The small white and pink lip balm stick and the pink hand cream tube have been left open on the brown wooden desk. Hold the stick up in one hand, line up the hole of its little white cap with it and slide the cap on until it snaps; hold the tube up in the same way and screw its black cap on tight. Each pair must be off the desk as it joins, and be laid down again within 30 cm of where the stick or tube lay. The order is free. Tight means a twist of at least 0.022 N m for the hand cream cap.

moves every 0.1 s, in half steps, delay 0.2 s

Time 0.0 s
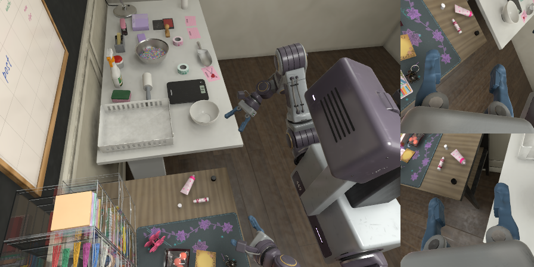C555 R541716413435557450440502580072e576634416 L541707306460560569560461570072e584658214

hold
B503497500
B509490500
B518481500
B527471500
B535463500
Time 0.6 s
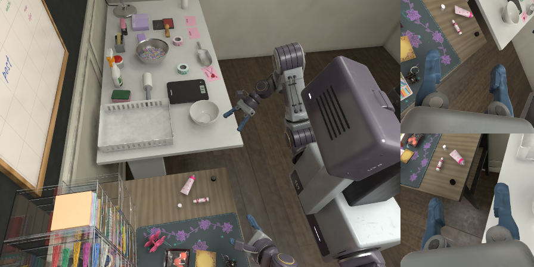C555 R538716416435557450440503580072e572634419 L537707309460560569560461570072e580658217

B540457500
B543454500
B544453500
B543454500
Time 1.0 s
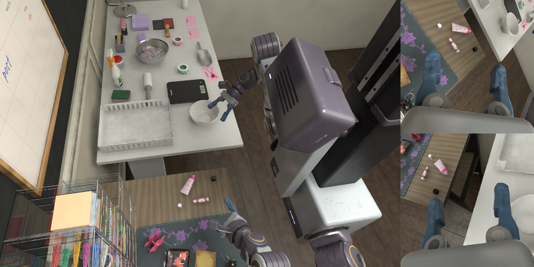C555 R519716431435557450440502580072e554634433 L518707323460560569560461570072e561658231

B540458500
B535463500
B528470500
B520479500
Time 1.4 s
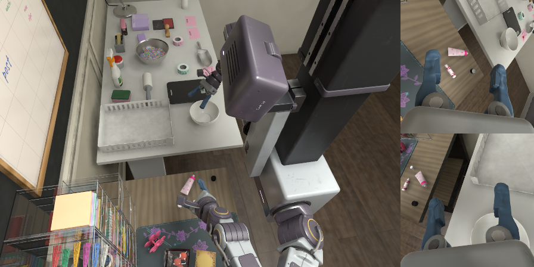C555 R498716446435557450440502580072e534634448 L497707339460560569560461570072e541658246

B511489500
hold
hold
hold
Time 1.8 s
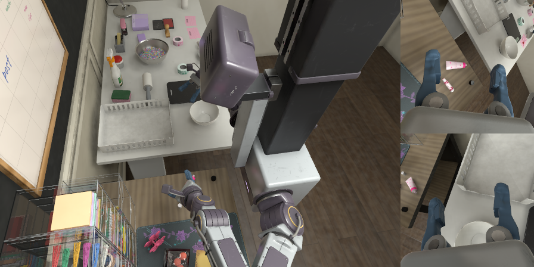C555 R492716451435557450440502580072e527634453 L491707343460560569560461570072e534658251

hold
hold
hold
hold
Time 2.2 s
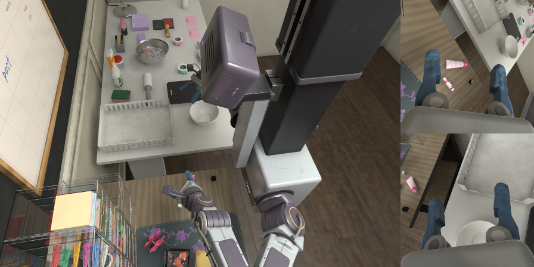C555 R492716450435557450440502580072e527634453 L491707343460560569560461570072e534658251

R500492500e500492500 L500492500e500492500
R500480500e500480500 L500480500e500480500
R500464500e500464500 L500464500e500464500
R500450500e500452498 L500450500e502452500
R500438500e503442492 L500438500e504442501
R500438500e503442494 L500438500e504444501
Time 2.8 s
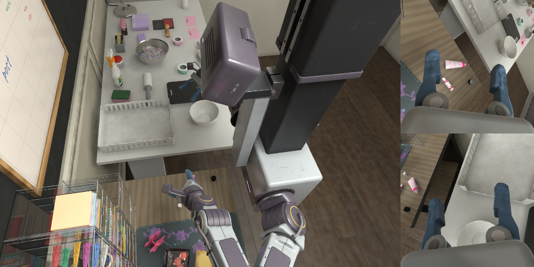C555 R492712450435557450440502580072e527629453 L491703343460560569560461570072e535653251

R500440500e503444496 L500440500e502444500
R500446500e500446500 L500446500e500446500
R500446500e500446500 L500448500e500446500
R500448500e500448502 L500450500e500448500
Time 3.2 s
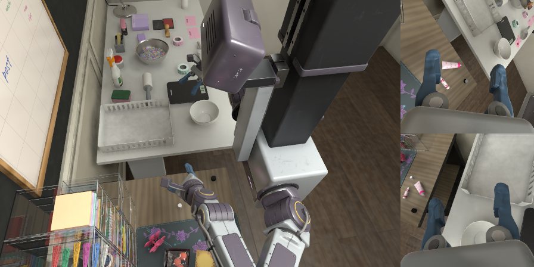C555 R492702450435558450440503580072e528619452 L491692343460560569560461570072e535644251

R500450500e500450502 L500450500e500448500
R500450500e500450500 L500448500e500448500
R500452500e500450502 L500450500e500450500
R500448500e500448500 L500448500e500450500
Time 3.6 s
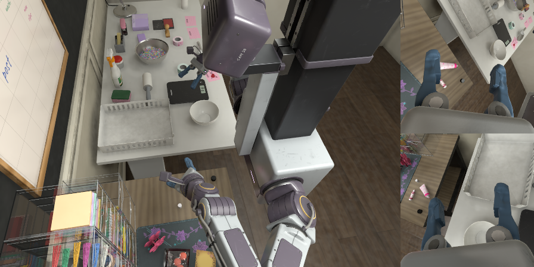C555 R492693450435557450440502580072e528611452 L491683343460560569560461570072e535635251

R500448500e500448500 L500448500e498450500
R500454500e497452504 L500454500e498452500
R500468500e496462509 L500468500e494460499
L500484500
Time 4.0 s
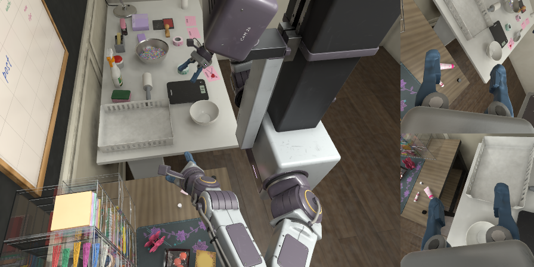C555 R492684450435557450440502580072e528602452 L491674343460560569560461570072e535626251

R500494500
R500498500 L500498500
hold
hold
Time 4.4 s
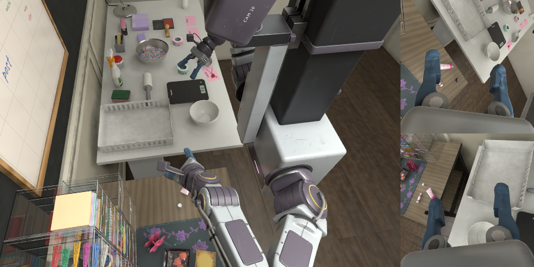C555 R492681450435557450440502580072e527599453 L491672343460560569560461570072e534623251

hold
R496510489500498500500 L495514503500496500464
R490522476502494498462 L489532506500490500500
R481546450502488498500 L479566512498478500500
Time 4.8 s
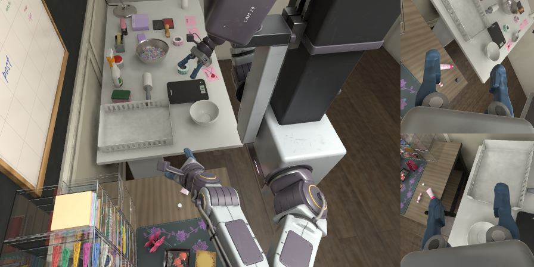C555 R492681450435557450440502580072e527599453 L491672343459560569560461570072e534623251

R474566430503482496500e442536508 L475594516496468499500
R472582411503478496500e427552509 L476618518494462501500
R475588404503478496500e429560511 L481630517492460501500e401568571
R482590397500480498500 L493638515489458502500
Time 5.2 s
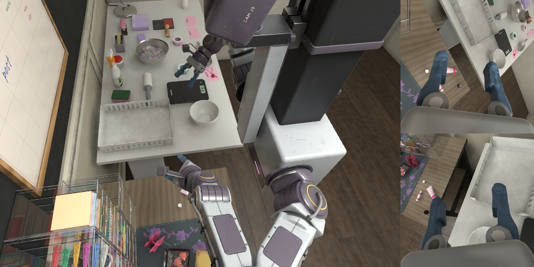C555 R488691440441559445433502574059e519605455 L487686346449561561548462579042e523627258

R491588393498482498500 L504640513487458502500
R498586390496484499500 L518640511484460501500e421612607
R502582389496488499500 L530634512482462501500e451666601
R505572395494492501500 L540620514484466501500e501724571
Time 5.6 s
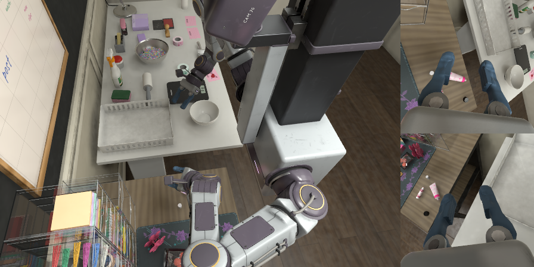C555 R485707422448559438425503566034e510617459 L486709348437565542528468591036e507642273

R508562402494496501500 L544604514485470503500e553742544
R508554410494498501500 L547594509484472501500e582712529
R508548414496500501500 L550586503482472501500e582656529
R504544421496504501500e511610518 L554580504482474501500e567606535
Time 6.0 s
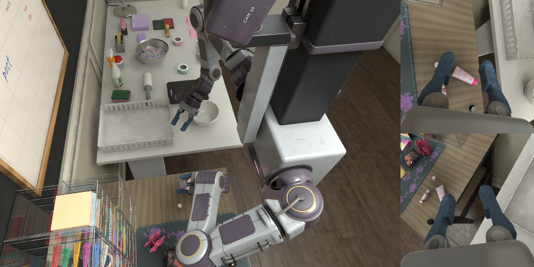C555 R486718404450556434423505563034e510636467 L493728351430567524511477597036e511678282

R502544425497506504500e471606482 L560576507482474501500e551576542
R499552416498512502500e432612441 L572576509480474500500e547566553
R497558406498518502500 L584574509478472500500e548558562
R493564407500526500500 L584566509478474498500e545550563
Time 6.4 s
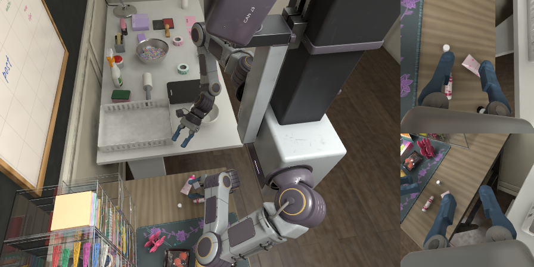C555 R486726391447555435425504566034e507654466 L503742352428569505495488599036e521694289

R487566418504530499500 L572554507482478499500e538538556
R484554442507528497500 L548534507488486500500e524522537
R487540463507524497500 L524518504e513510519
R491522482
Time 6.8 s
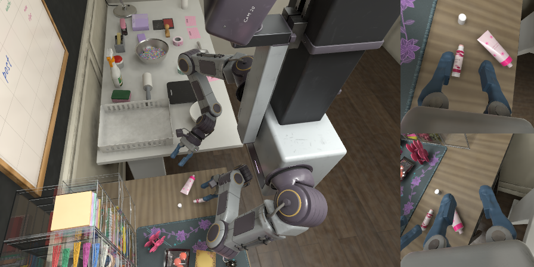C555 R484737377438556445435503576034e497673449 L515752353429569487482499598036e528701299

hold
L500500500
hold
hold
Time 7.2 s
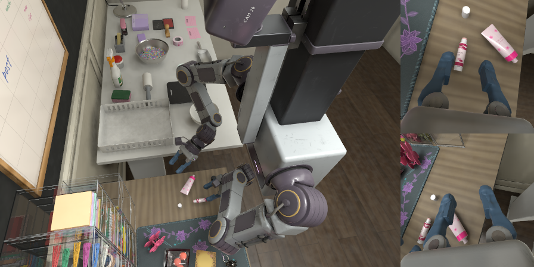C555 R483740375435557450440503580034e497678445 L516752353429569486481500598036e528702300

L492506497
L485516493
L476530487500502498500
L468542484
L470546484
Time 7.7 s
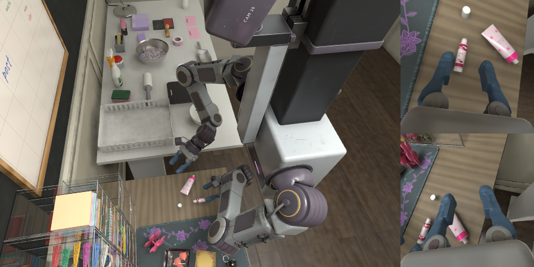C555 R483740375435557450440503580034e497678445 L515754353429569486481500598036e527701300

L477542490500502500464
L489530494
L494518499
hold
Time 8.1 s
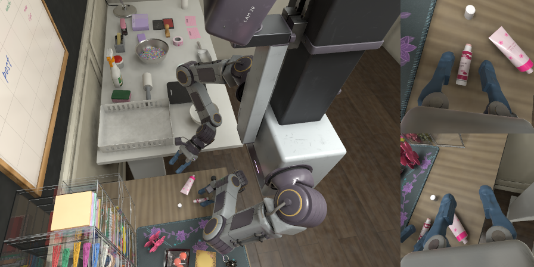C555 R483740375435557450440502580034e497678445 L510761350429569487482500598036e523698301

L500504500
hold
hold
hold
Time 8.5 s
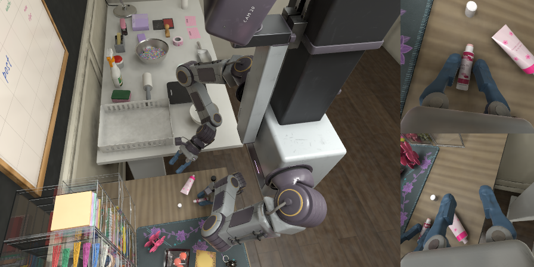C555 R483740375435557450440503580034e497678445 L510763350429569487482500598015e523698302

hold
L500494498500500498500
L501484496501502496500
L500468488499508492500
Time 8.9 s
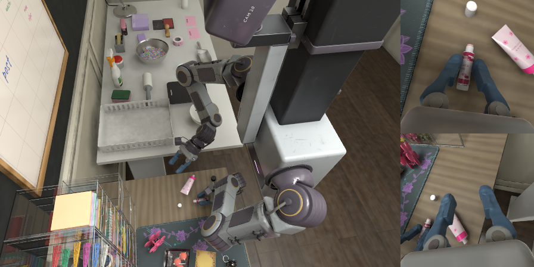C555 R483740375435557450440502580034e497678445 L510763350429569487482500598014e523698301

R500500498 L498456477500518488500e488480435
R505504485502496500500 L496448465501528484500e481466413
R512510468502492498500 L492446456504536480500e475448402
R524520435504482499500 L486450455509540483500e457418415
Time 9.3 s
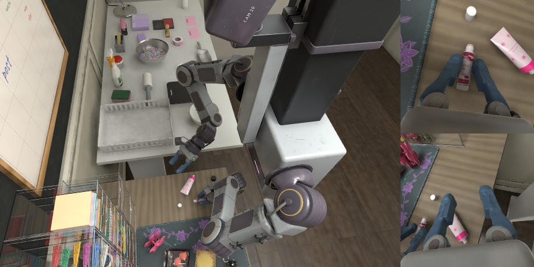C555 R483740375435557450440502580034e497678445 L510758348432573492489501599014e522696292

R535530411505476497500 L483454460513542486500e422376449
R541536402507472497500 L483462468516542493500e388324522
R539540408507474495500 L483472470515540497500e381286614
R531536429507478495500e490512457 L480482466512534500500e417298688
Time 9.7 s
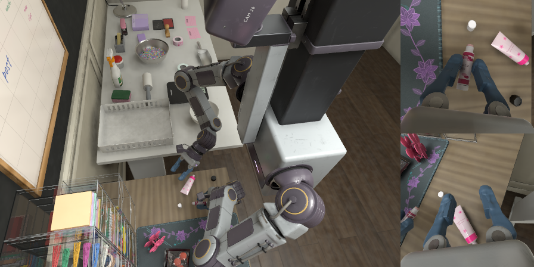C555 R487744363441559445432501574034e494682435 L508749341439578512512495599014e510677283

R523526453505486497500e494510464 L473486460508526501500e469354704
R513516472502492498500e497504483 L470486462507520505500e502434653
R509512483502494498500e497502483 L471484472507518507500e511498581
R506508487 L471482478510520512500e506542523
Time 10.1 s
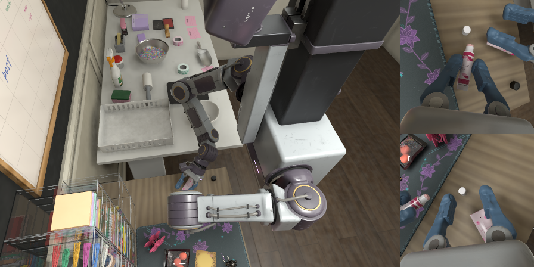C555 R492749352449562441424500565034e493684427 L506746337443577529531487594014e500650313

L465480479515526517500e504566478
L459480478518532524500e500564411
L458480472519534530500e501552360
L458478466518534536500e509534339
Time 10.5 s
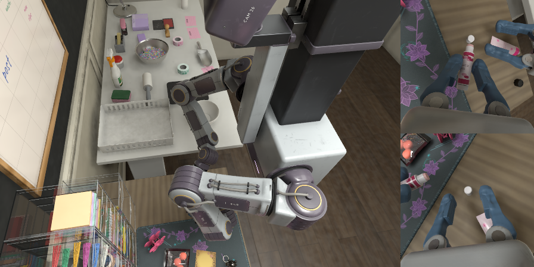C555 R493751350450563440423500564034e493684426 L501743332444572541544484589014e500657312

L462474463515532539500e521524353
L464472463513530539500e530512369
L468470464513528541500e535510388
L472472464511526539500e535508407
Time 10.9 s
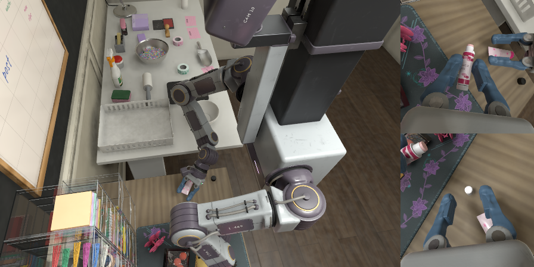C555 R493751350450563440423500564034e493684426 L494739327441556558563487577014e503661288

L477476469508520532500e531508430
L484482477506514523500e523504453
Le516502470
L495496495501504506500
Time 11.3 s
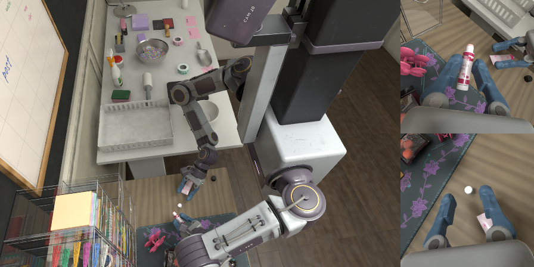C555 R493751350451563440423500564034e493684426 L489735322440539569575497566014e508663274

hold
hold
L500500500
hold
